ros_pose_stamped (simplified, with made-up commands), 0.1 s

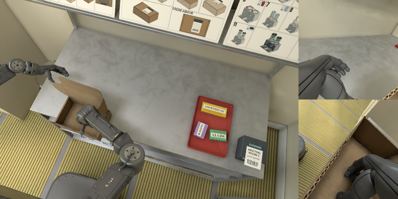R 467 -26 741, -4 -30 -95, 14 94 -30, 34, tips 13 16 105, 17 61 105, 3 64 105, -11 64 102, -23 65 92. L 626 156 858, -29 -72 -64, -96 23 17, 66, tips 13 0 105, 18 -78 105, 3 -79 105, -11 -79 102, -23 -79 90. Base. Camera 248 -393 1829, 38 9 -92, 28 -96 2
right_pose: {position: {x: 0.4674, y: -0.0256, z: 0.7406}, orientation: {x: -0.072, y: -0.986, z: 0.152, w: 0.009}}
right_gripper: {position: 0.0338}
right_thumb: {thumb_x: 0.0129, thumb_y: 0.0158, thumb_z: 0.1047}
right_index: {index_x: 0.0175, index_y: 0.0608, index_z: 0.1048}
right_middle: {middle_x: 0.0034, middle_y: 0.0636, middle_z: 0.1046}
right_ring: {ring_x: -0.0105, ring_y: 0.0636, ring_z: 0.1019}
right_little: {little_x: -0.0232, little_y: 0.0653, little_z: 0.0918}
left_pose: {position: {x: 0.6256, y: 0.1559, z: 0.8576}, orientation: {x: 0.589, y: -0.686, z: 0.197, w: 0.378}}
left_gripper: {position: 0.0660}
left_thumb: {thumb_x: 0.0126, thumb_y: 0.0001, thumb_z: 0.1047}
left_index: {index_x: 0.0179, index_y: -0.0783, index_z: 0.1052}
left_middle: {middle_x: 0.0033, middle_y: -0.0788, middle_z: 0.1054}
left_ring: {ring_x: -0.0106, ring_y: -0.0791, ring_z: 0.1023}
left_little: {little_x: -0.0229, little_y: -0.0795, little_z: 0.0897}
base: {forward: 0.0000, left: 0.0000, turn_left: 0.000}

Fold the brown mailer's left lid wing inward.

right_pose: {position: {x: 0.4675, y: -0.0275, z: 0.7311}, orientation: {x: -0.071, y: -0.984, z: 0.161, w: 0.012}}
right_gripper: {position: 0.0496}
right_thumb: {thumb_x: 0.0130, thumb_y: 0.0156, thumb_z: 0.1047}
right_index: {index_x: 0.0194, index_y: 0.0835, index_z: 0.1048}
right_middle: {middle_x: 0.0024, middle_y: 0.0723, middle_z: 0.1076}
right_ring: {ring_x: -0.0105, ring_y: 0.0635, ring_z: 0.1019}
right_little: {little_x: -0.0233, little_y: 0.0651, little_z: 0.0918}
left_pose: {position: {x: 0.6268, y: 0.1535, z: 0.8555}, orientation: {x: 0.591, y: -0.686, z: 0.199, w: 0.376}}
left_gripper: {position: 0.0659}
left_thumb: {thumb_x: 0.0127, thumb_y: 0.0000, thumb_z: 0.1047}
left_index: {index_x: 0.0180, index_y: -0.0781, index_z: 0.1053}
left_middle: {middle_x: 0.0033, middle_y: -0.0791, middle_z: 0.1053}
left_ring: {ring_x: -0.0105, ring_y: -0.0792, ring_z: 0.1023}
left_little: {little_x: -0.0229, little_y: -0.0796, little_z: 0.0896}
base: {forward: 0.0003, left: 0.0000, turn_left: 0.000}
